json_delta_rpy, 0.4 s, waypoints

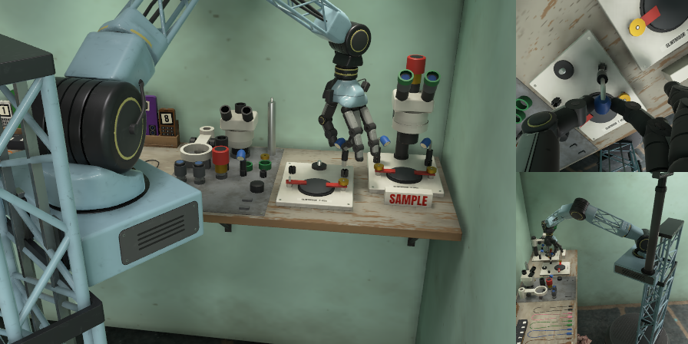R 845 145 128, -4 1 -100, -5 -100 -1, 18, tips 0 -22 175, 30 96 176, 0 20 177, -30 95 176. Base. Camera -305 -753 717, 62 66 -43, 73 -69 -1

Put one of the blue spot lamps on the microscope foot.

{"arm": {"position": {"x": 2.1, "y": -1.6, "z": -6.5}, "rotation": {"roll": -0.2, "pitch": -0.5, "yaw": -0.4}, "grip": 0.02, "thumb": {"thumb_x": 0.0, "thumb_y": 10.0, "thumb_z": -3.9}, "index": {"index_x": 0.0, "index_y": -0.8, "index_z": 0.4}, "middle": {"middle_x": 0.0, "middle_y": -16.6, "middle_z": -6.3}, "ring": {"ring_x": 0.0, "ring_y": -0.6, "ring_z": -0.1}}, "base": {"forward": 0.3, "left": 0.0, "turn_left": 0.0}}
